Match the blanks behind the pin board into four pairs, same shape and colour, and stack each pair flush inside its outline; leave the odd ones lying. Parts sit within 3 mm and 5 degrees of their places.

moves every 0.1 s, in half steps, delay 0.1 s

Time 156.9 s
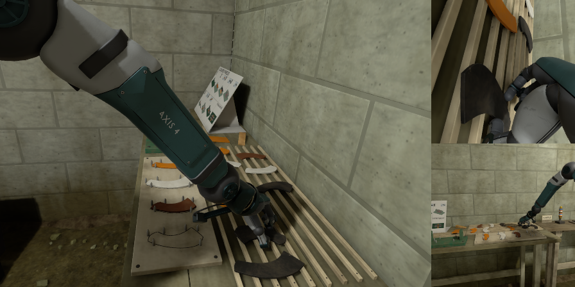C522 R539604367551584482535499594020t517522607i517570608m507544566e455495314

Rm500500506
Rm500500504
R500502500m500500503
hold
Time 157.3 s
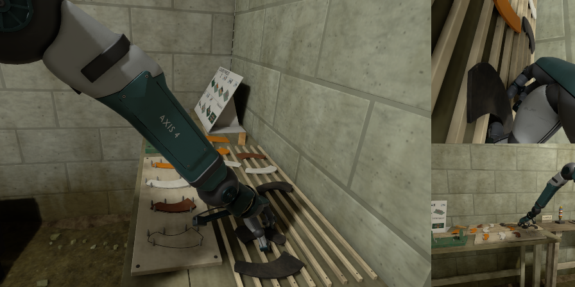C522 R539605367552584482533500594025t516519607i516574608m507544572e455496314

Rt501501500
Rt501505500i501495500
hold
Ri501495500
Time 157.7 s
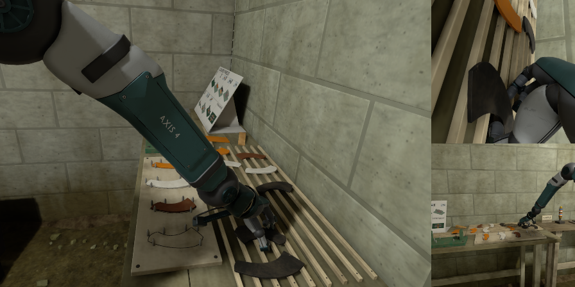C522 R539606367552584482533500594022t516521607i517572608m506544574e455496314

Ri501495500
Ri500495500
Rt501498500i500499500
Rt501505498i501495497m500500499
Rt501511496i502490495m500500497
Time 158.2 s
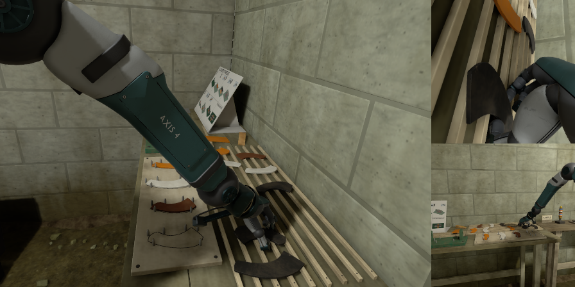C522 R539606367552584482533500594019t516522607i517568608m506544574e455496314

Rt502516495i503486493
Rt501510497i502491496m500500497
R500494502t501507499i501493498m500500497
R500486502t500508498i500492497m500500497
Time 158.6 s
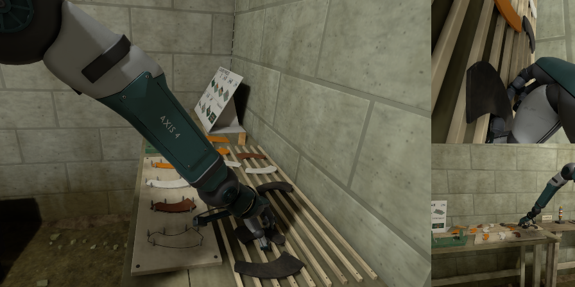C522 R539606367552584482534500594015t517525606i518566607m507544571e455496314

R495470503502502500500t500507498m500500497
R489450504504504507500t499506498i501493498m500500497
R476446505508512518500m500500497
R459454509511524531500m500500497
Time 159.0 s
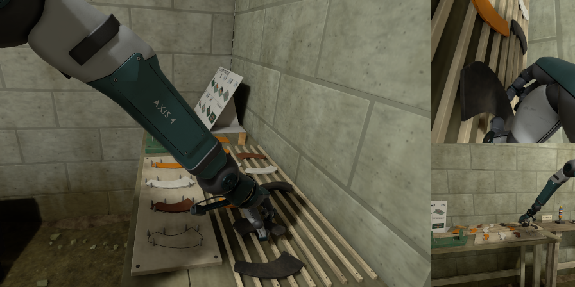C522 R537598368548586482536499593015t517525607i517567608m507544567e453492313

R446466512514534543500
R437470514514540546500t500506497i501492496m500501498
R435474513511544548500t501508497i502490496m500501498
R433476513509546547500t501510496i502488495
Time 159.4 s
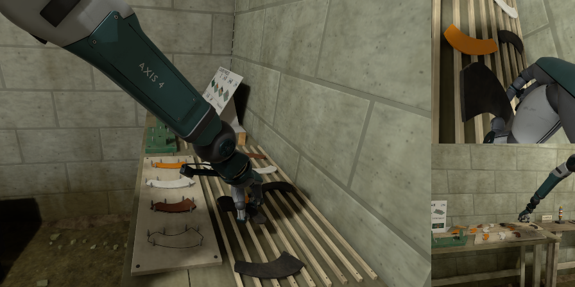C522 R525592370517597483557504582015t517526607i517567608m507544564e447486311

R433482515507548547500t501511495i503487494
R430488516504550544500t501513495i502486493
R430492516500552543500t501514494i503485492
R430494516497554540500t500510497i501488495
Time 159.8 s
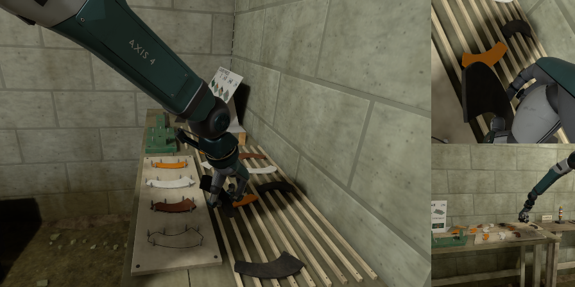C522 R509588373479597488578524558015t517526606i518566608m507545563e443483312

R431494514493556537500t501511496i502488495
R428494516489556536500t501510496
R426494515486556534500t500507497i501490496
R426496517482556531500t500509496i501489495
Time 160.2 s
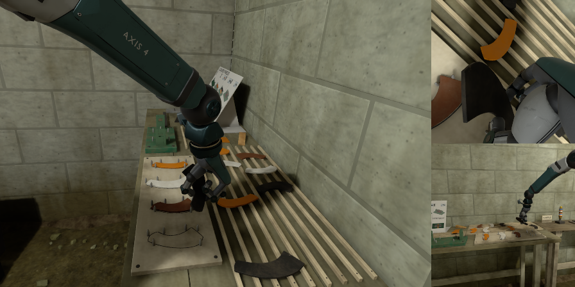C522 R493587376451587497584548523015t517526606i518566608m507545563e440483314

R428494516479558528500t501511495i502487494
R433496515474558525500t501512495i503486493
R446498512473558520500t501514494i503485492
R464500506470558515500
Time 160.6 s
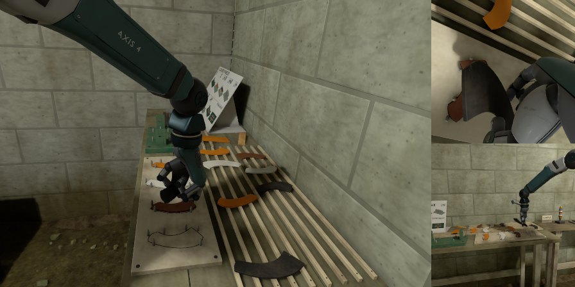C522 R478585379437577507575563480015t517526606i518566608m507545563e437484319

R483502502468558513500
R494504501467556509500t500512495i502486494
R500508502466556506500t501514495i503485493
R500508500464556504500
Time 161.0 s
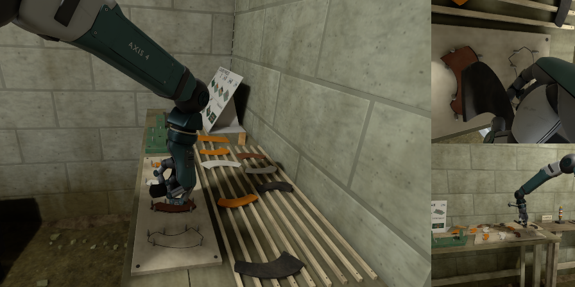C522 R474586380436575517552559439014t517526606i517566607m507545563e439489324

R500512500461554501500
R500516500459552498500
R500520502458550496500
R500524502454548493500
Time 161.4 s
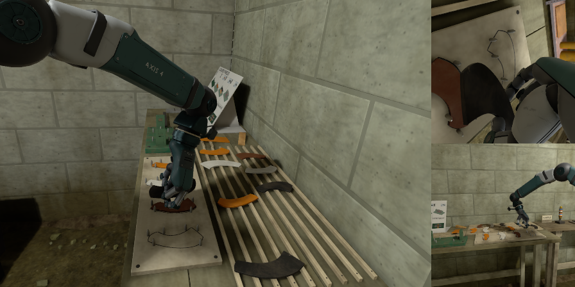C522 R475589380443580519522537410014t517526606i519566607m507545563e442499330

R500524502456544494500
R500520500461536493500
R500516500469526493500
R500512500479518495500t501512495i501486494
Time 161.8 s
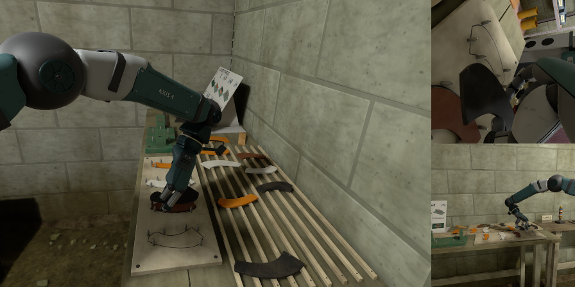C522 R475593380452587509495508400014t516526607i519566607m507545563e446513337

R500508500486510497500t501508497i501490496m500501499
R500502498494506499500t500505498i500493497
hold
Rt500505498
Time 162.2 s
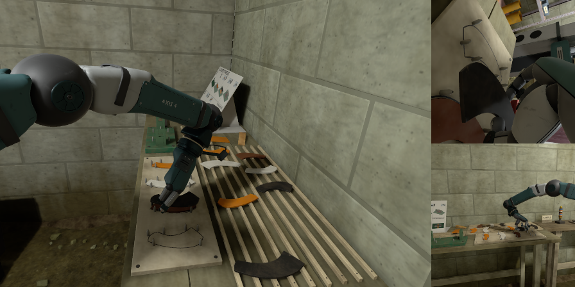C522 R475595380455589505488499401015t517526607i518567608m507546562e447520339

hold
B496500500
R498500500500500500500 B483500500
B467500500
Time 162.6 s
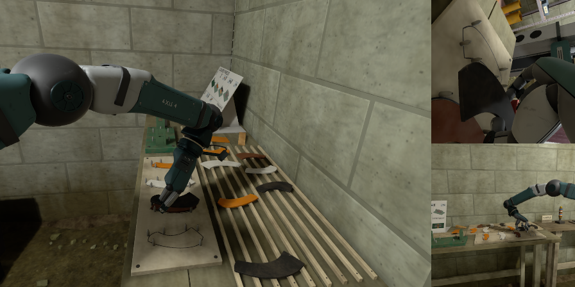C522 R475595379455589505488499401016t517526607i517567608m507546562e447520338

B455500501
B452500501
B459500501
B473500501
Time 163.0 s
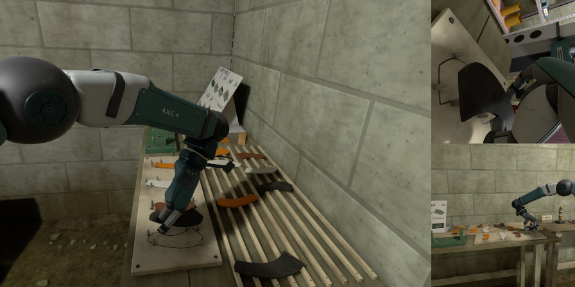C522 R479595361455589505488499401016t517526607i517567608m507546562e450520323

hold
R499502506
hold
hold
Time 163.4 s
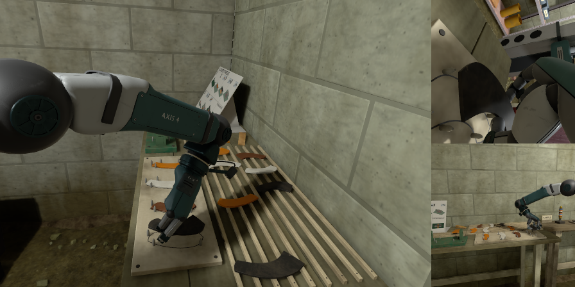C522 R480595358455589504489499401016t517526607i517567608m507546562e451520316

hold
hold
R496510509499500498500
R494520515499502496500
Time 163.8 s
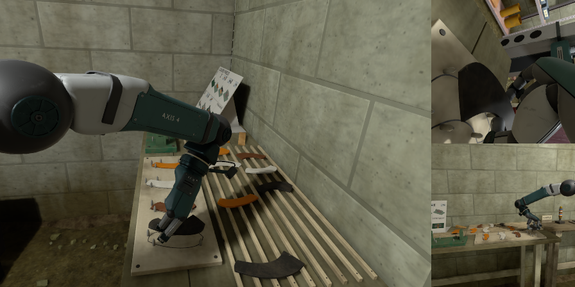C522 R480595358455589505489499401016t517526607i517567608m507546562e451520316

R495526513
R499526506500500498500
R500524500
R500522500
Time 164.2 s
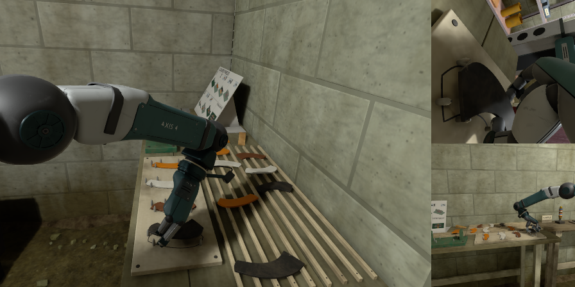C522 R479600360457590504488499401016t517526607i517567608m507546562e451524318

R500516500
R500512500
hold
hold
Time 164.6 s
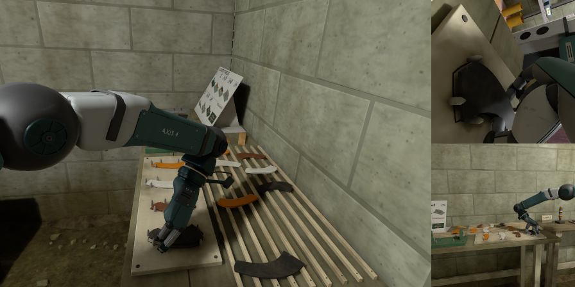C522 R479603360457590504488499401016t517526607i517567608m507546562e451526318

Rm500499501
hold
R500502500t500504498i501494498
Rt500501499i500498499m500501500
Rt500499500i500501500m500501499
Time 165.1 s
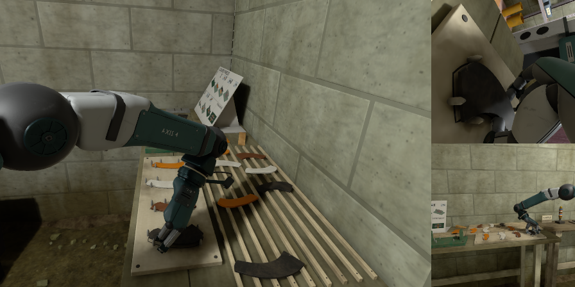C522 R479603360457590504488499401015t517526607i517567607m507545563e451526318

Rt500496500i500503500
Rt499494501i499504500
Rt499496501
Rt499497500i499503500
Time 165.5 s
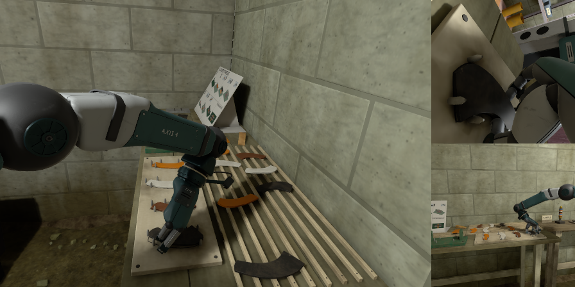C522 R479604360457590504488499401020t516523606i517569607m507546562e451526318

Rt500498500i500502501
R500498500i500502501
R500488500
R500474500t500501500
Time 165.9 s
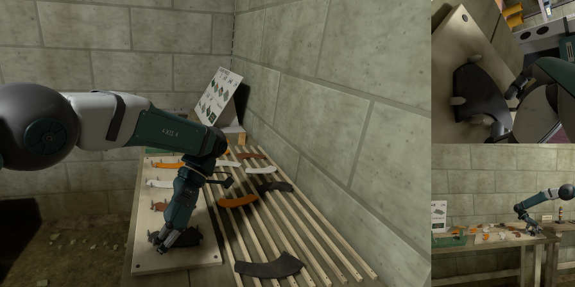C522 R479603360457590504488499401024t516520607i517572608m507546562e451526318

R500462500m500499505
R500460500t501501500m500499506
R500474500m500498508
Rm500499508
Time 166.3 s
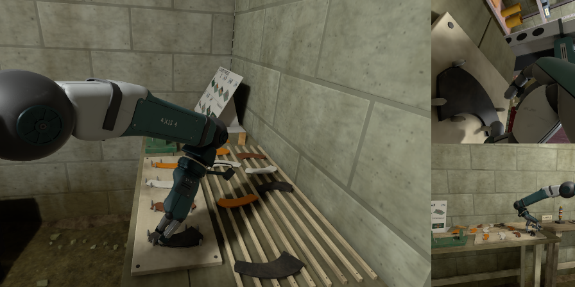C522 R479597360457590505488499401024t516521607i517573608m507545566e451522318

hold
hold
Rm500500502
hold
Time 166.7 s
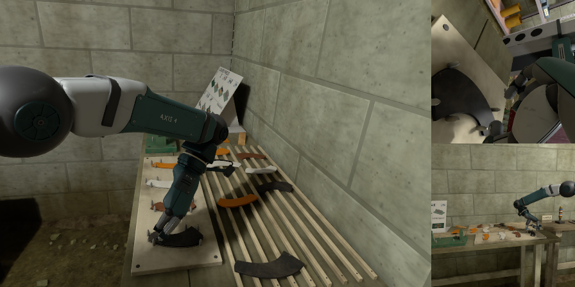C522 R479596360457590504488499401023t517521607i517573608m507544574e450521317

R498500500
hold
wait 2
R500496500508494502500t500498500i500502500
R500492500515486506500
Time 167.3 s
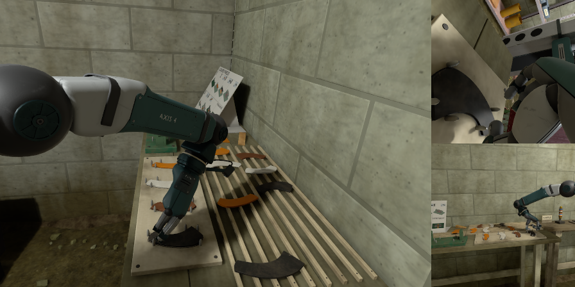C522 R479596360457590504488499401023t517521607i517573608m507543574e450521317

R500486498525478508500
R500484498533472508500
R500480500539462509500
R500478500543456508500
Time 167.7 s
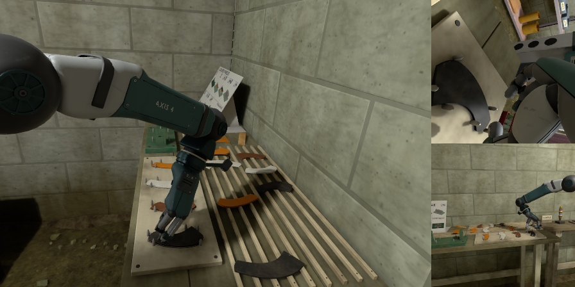C522 R479593360451586512502515401025t517519607i517575608m507543574e449512314

R500480500544452506500
R500480498542450504500
R500486500541448502500
R500490500537446499500
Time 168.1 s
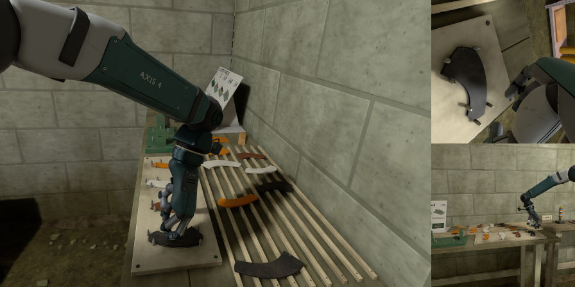C522 R478589360441578519532545416025t517519607i517575608m507543574e446498308

R500492500536444496500
R502492500534444494500
R510494500533444491500
R525498498531442489500
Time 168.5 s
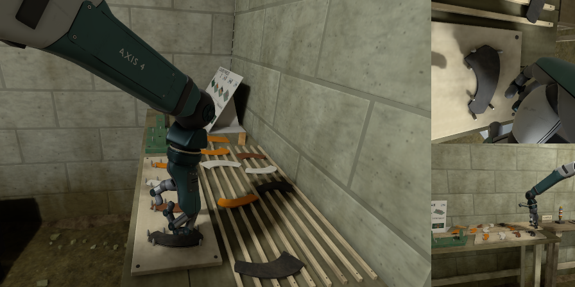C522 R478587360435575515560562450025t517519607i517575608m507543574e443489302

R556502497530442485500
R585504496527444480500
R604506494524444475500
R609508493522444470500
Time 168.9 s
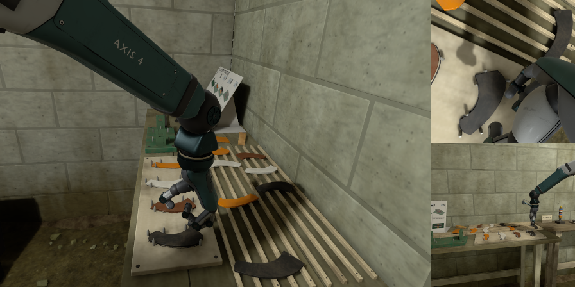C522 R489587359439579505579561492025t517519607i517575608m507543574e444486297

R609510493518444467500
R609510493512446466500
R609510493509446463500
R607512493505446460500
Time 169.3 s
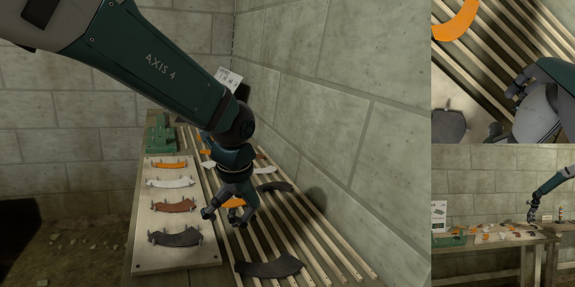C522 R512590357458591495585541533025t517519607i517575608m507543574e451490295

R602512494502448457500
R602512494498450456500
R600514493494450455500
R600516493491452453500
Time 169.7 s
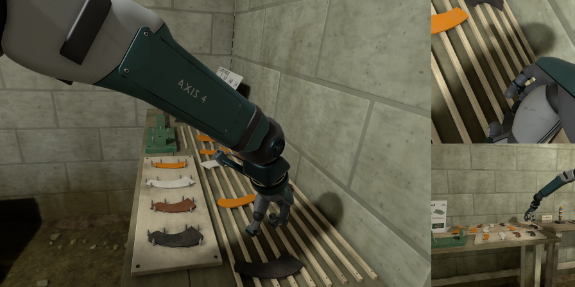C522 R535592356489598486575517564025t517519607i517575608m507543574e458496294

R600516493489454452500
R596516492487458452500
R586514494486464456500
R571512494487470462500
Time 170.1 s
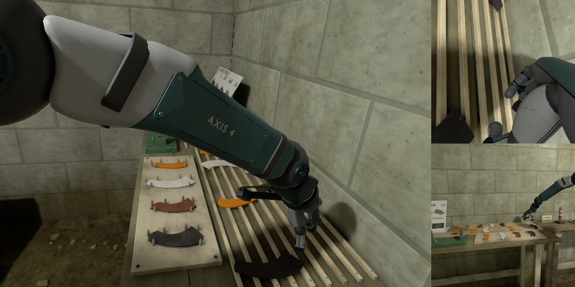C522 R557595355527594481552502585025t517519607i517575608m507543574e464505294

R554510497489478471500
R540508497491486479500
R521504499495492488500
R506502499
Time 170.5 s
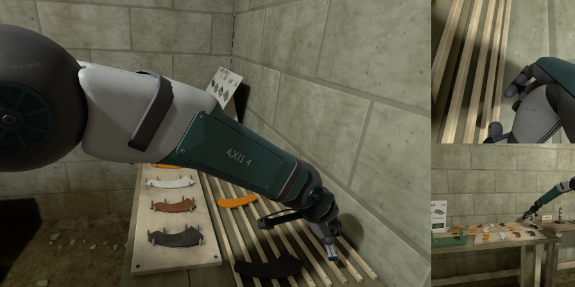C522 R570597354550584480537500593025t517519607i517575608m507543574e468512294

R500500500500500498500
hold
hold
hold
B504500501
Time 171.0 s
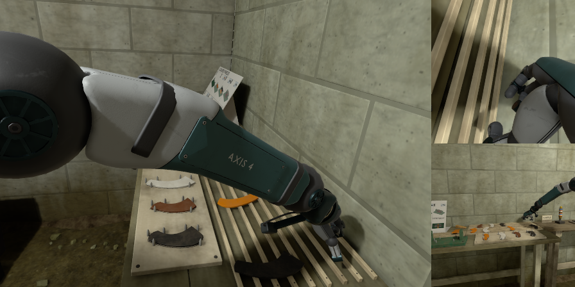C522 R571597354553583480536499593025t517519607i517575608m507543574e469513294

B511500501
B521500500
B529500500
B537500500
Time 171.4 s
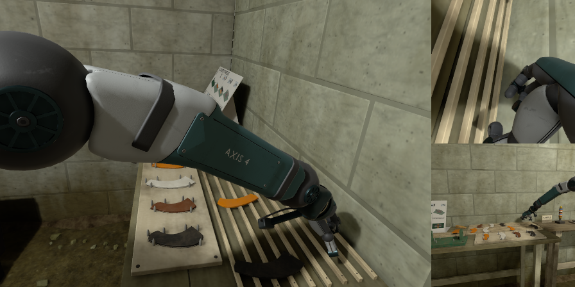C522 R570597358553583481536499593025t517519607i517575608m507543574e468513298

B544500500
B551500500
B556500500
B562500500
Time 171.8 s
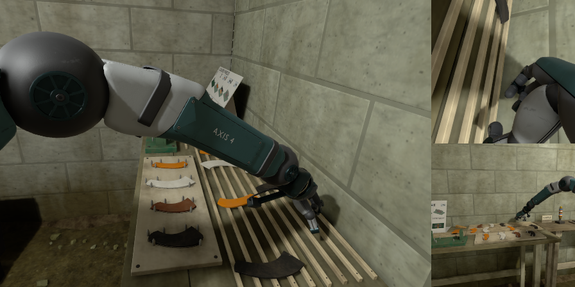C522 R566597376552583481536499593025t517519607i517575608m507543574e464513315

B566500500
B570500500
B572500500
B574500500
